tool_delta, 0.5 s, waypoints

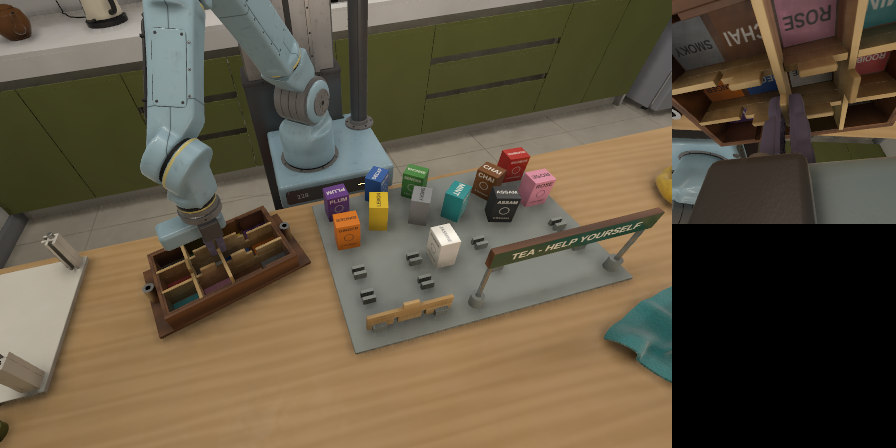R -249 484 415, 0 100 0, -86 0 -52, 5. Base. Camera 555, -4 72 69, 100 6 0

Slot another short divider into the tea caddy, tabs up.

R500500512500500500497
